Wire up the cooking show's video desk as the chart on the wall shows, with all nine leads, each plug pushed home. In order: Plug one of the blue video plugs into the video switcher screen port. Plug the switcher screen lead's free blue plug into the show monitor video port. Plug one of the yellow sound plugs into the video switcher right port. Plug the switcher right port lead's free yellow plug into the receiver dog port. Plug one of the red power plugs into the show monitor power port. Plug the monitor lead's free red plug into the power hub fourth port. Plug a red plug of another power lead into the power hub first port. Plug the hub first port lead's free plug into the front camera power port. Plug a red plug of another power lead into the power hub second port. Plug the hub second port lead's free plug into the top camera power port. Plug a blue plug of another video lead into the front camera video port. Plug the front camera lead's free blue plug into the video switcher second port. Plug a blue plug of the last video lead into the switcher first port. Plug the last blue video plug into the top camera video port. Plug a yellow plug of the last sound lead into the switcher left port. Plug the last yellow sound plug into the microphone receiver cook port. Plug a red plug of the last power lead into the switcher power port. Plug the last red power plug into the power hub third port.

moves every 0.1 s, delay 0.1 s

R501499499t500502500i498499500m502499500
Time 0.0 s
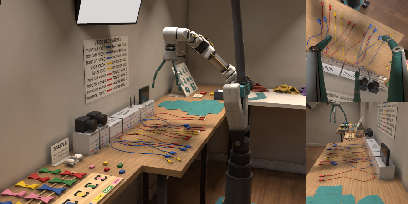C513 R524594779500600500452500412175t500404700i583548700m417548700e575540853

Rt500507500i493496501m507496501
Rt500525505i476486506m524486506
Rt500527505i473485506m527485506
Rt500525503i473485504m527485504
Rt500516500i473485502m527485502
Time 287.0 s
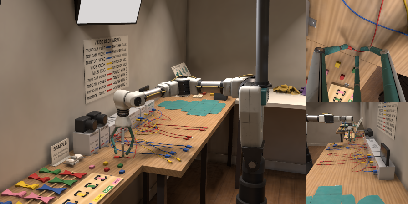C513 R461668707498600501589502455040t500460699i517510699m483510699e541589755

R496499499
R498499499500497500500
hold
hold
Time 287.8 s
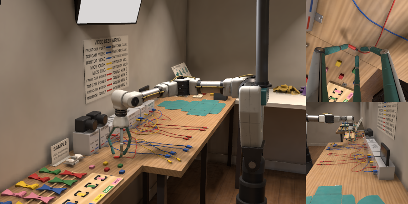C513 R459668707498600501593502464040t500460699i517510699m483510699e540589753

R500508499
R500506499
R500504499
R499503499
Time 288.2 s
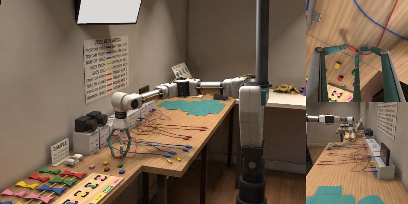C513 R458671707498600501593502464040t500460699i517510699m483510699e540591753

R499502499
hold
R500500499t500500501
hold
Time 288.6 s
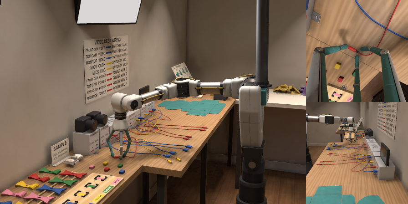C513 R458672707498600501593502464040t500460699i517510699m483510699e540591752

Rt500500501
hold
hold
Rt500501499
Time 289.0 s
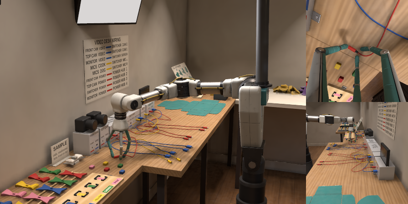C513 R458672707498600501593502464041t500459700i517510699m483510699e540591752

Rt500501498
Rt500501498i498499500m502499500
Rt500500499i496498501m504497501
Rt500500501i496498501
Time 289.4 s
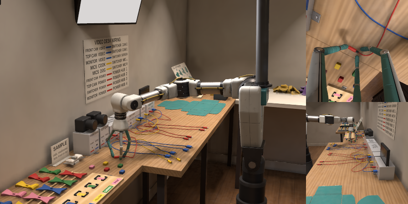C513 R458672707498600501593502464038t500460698i516509700m484510699e540591752

Rt500501502i495497501m504497501
Rt500503502i494497500m505497500
Rt500502502i493496499m506497500
R501500499m506497499
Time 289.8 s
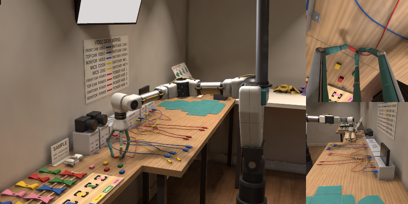C513 R458672707498600501593503464028t500461700i509505700m490506700e540591752

Rt500499499
Rt500497498
Rt500497498
Rt500497498
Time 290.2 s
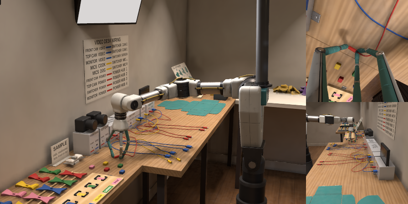C513 R458672708498600501593502464024t500459699i506504700m494503699e540591752

Rt500500499
Rt500502501
hold
hold
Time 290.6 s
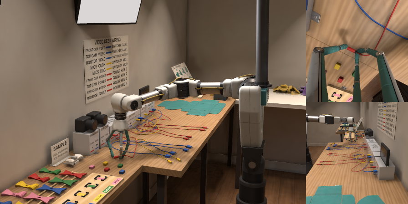C513 R458672708498600501593502464024t500459699i506504700m494503699e540591752

hold
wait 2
R502498499504496511500
R504498498508492522500
R507499498511489533500
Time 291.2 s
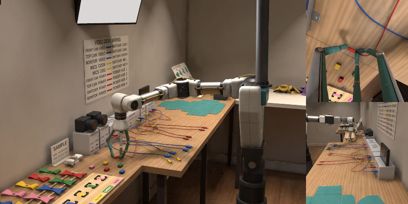C513 R457672708496600502594505465023t500460700i506504700m494503699e540591753

R509500497511488539500
R508502496510490540500
R507502495509494537500
R504500494505497527500
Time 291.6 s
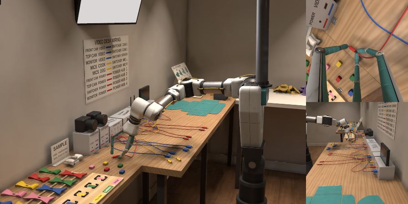C513 R457672709457590511587544479023t500460700i506503700m494503699e549594768

hold
R500498497501499506500
hold
hold
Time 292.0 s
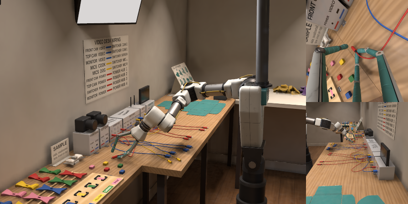C513 R456671708437577513575564483023t500460700i506503700m494503699e553600771

hold
hold
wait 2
R500498499
hold
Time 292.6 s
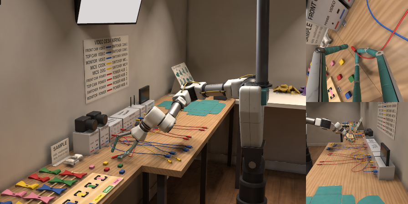C513 R456671708437577514575564484023t500460700i506503700m494503699e553600771

hold
Rt500502500
Rt500505502
Rt500505501
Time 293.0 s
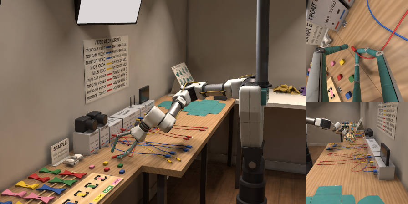C513 R456671708437577514575564484022t500461700i506503700m494503699e553600771

Rt500506501
Rt500508500
Rt500508500
Rt500508500
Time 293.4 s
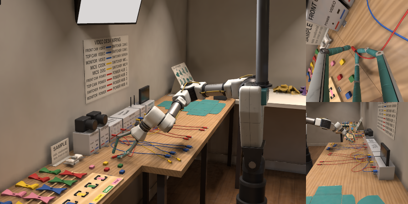C513 R456671708437577514575564484016t500471701i506503700m494503699e553600771

Rt500508499
Rt500508499
Rt500508499
Rt500507499
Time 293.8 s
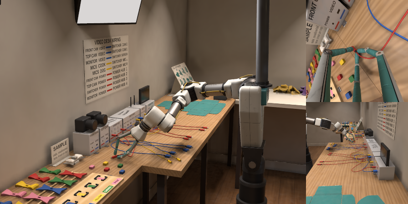C513 R456671708437577514575564484009t500481700i506503700m494503699e553600771

Rt500507499
Rt500507499i498499499
Ri498498499m501498500
Ri497496498m501496499
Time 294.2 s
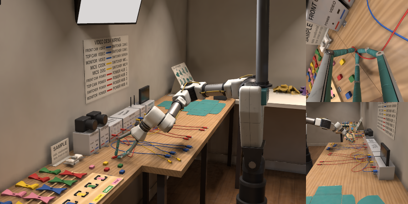C513 R456671708437577514575564484007t500486700i506505700m494505700e553600771

Rt500505499i497494498m502494499
R500497499501501502500i496493498m503493499
R498493500501501505500i496493498m504493498
R492490504503503511500
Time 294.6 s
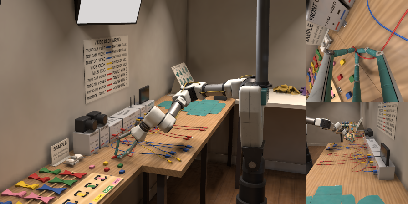C513 R456671708436576514574565484006t500485701i506503700m494503700e553600771

R483488509505506518500e500510496
R474490513506509521500
R468493513506509522500
R467498513506508520500
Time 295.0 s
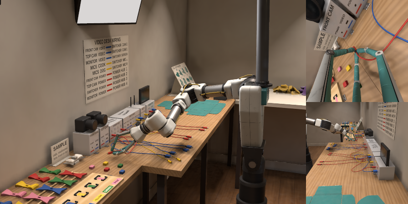C513 R449667712425562522560578483006t500485701i506502699m494502700e553602770

R469500513506507518500
R474501511505505514500
R480501508504503510500
R487501504502501506500
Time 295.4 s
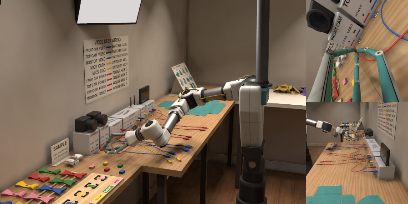C513 R439666717417546532543589484006t500485701i506502699m494502700e551609765

R494500502
R498499500501500502500
R500499499
hold
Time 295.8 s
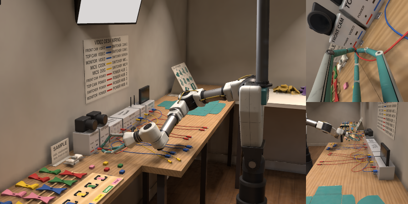C513 R436666718415542533539591485006t500485701i506502699m494502700e550610763

R501499499500500500500
R501499499
hold
R498499500501500502500
R494500502502501505500
R491500503503502506500
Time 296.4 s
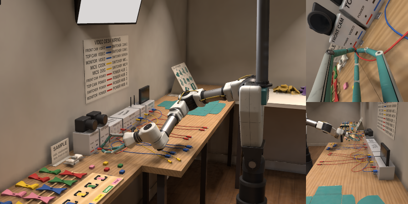C513 R436666718415542533539591485006t500485701i506502699m494502700e550611763

R491500503503502507500
R492499501502501506500
R495499501
R497499501501500503500
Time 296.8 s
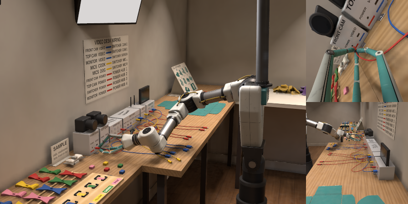C513 R433666719413535535532594487006t500485701i506502699m494502700e550613761

hold
hold
hold
hold
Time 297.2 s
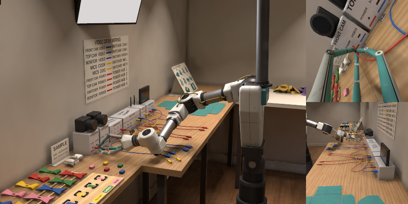C513 R432666720412532536530595488006t500485701i506502699m494502700e550614760

R500500501500495501500
R500501504501491502500
R499501505501491502500
R498502502
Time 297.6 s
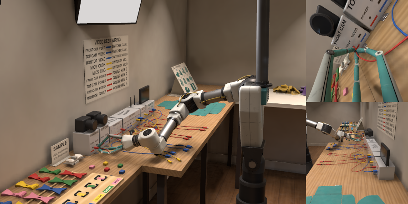C513 R431666720410531531529595490006t500485701i506502699m494502700e551614762

R496501499
R496500498
hold
R498498500
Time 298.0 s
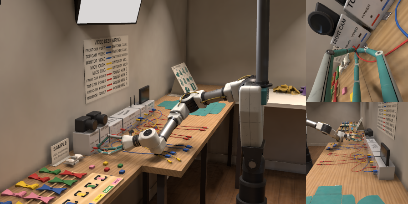C513 R430667721409530528529595491006t500485701i506502699m494502700e552613764

Ri500502500m501502499
R498497500i500504500m502503499
Rm503503499
Ri498500499m504499498
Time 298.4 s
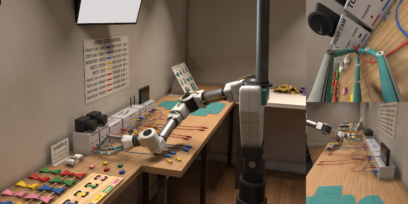C513 R430667721409530528529595491007t500488700i507506700m494507700e552613764

Ri497496499m504494498
Ri496492498m504490497
hold
R500499500
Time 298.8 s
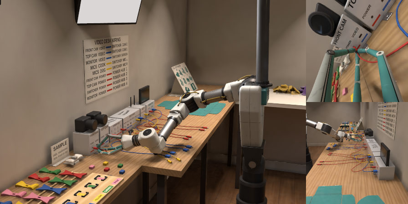C513 R430666721409530528529595491006t500487700i506504700m494505699e552613764

Ri499498500m501498501
Ri498498500m502498501
R499499499m502496501
R498498499i496496499m503494500
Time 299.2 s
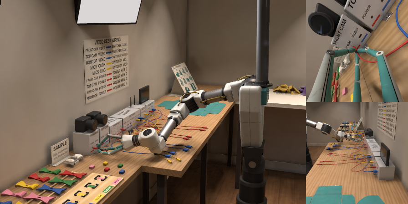C513 R430667721409530528529595491006t500487700i506505700m494505701e552613764

Ri496494498m504493498
R497497499i495493497m503492497
R497497500
R497496500
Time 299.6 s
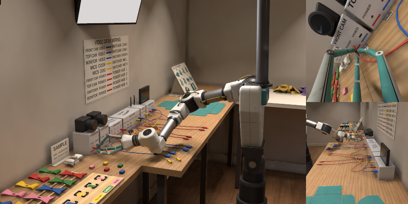C513 R430666721409531528529595491005t500487700i506503700m494503700e552613764

R497497501i500500499m501500499
R497497501i501500500m502500498
Rm504499498
Ri500496501m504496498
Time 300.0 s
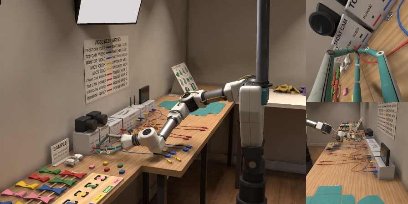C513 R429666721409531528529595491007t500488700i506506699m493506699e552613764

Ri499494500m505493498
Ri498492500m504491498
hold
hold
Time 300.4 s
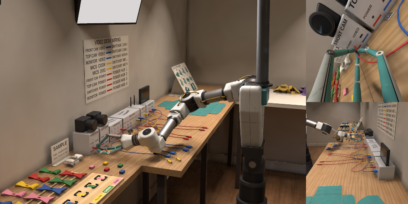C513 R429666721409531528529595491006t500487700i507504700m494504699e552613764

hold
R498499500
hold
R498500499
hold
